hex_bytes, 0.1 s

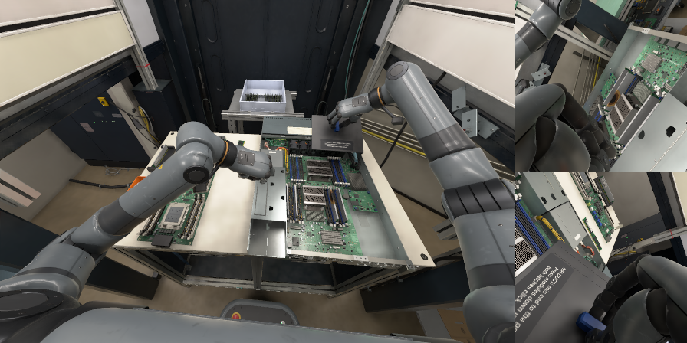R 309 373 575, -2 90 43, -100 -5 7, 9, tips 16 34 123, 25 59 124, 6 59 124, -14 43 56. L 13 392 322, 23 91 36, -97 18 17, 0, tips 24 -43 81, 23 -47 124, 6 -44 75, -13 -40 67. Base. Camera 535, 0 74 67, 100 0 0

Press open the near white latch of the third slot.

800800800800800800FFF80080080080080080080080080080080080084B7058337C584D800FFF800800800800800800800800800800800800800800800
